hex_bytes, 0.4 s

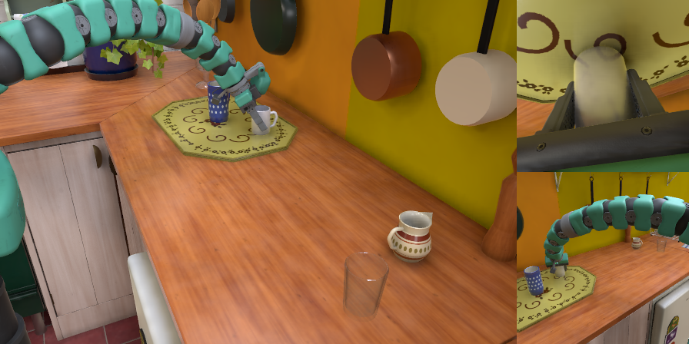R 13 491 1224, 53 85 2, -4 0 100, 56. Camera 528, 0 48 88, 100 0 0

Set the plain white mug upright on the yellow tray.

7FE80880D80080080021D
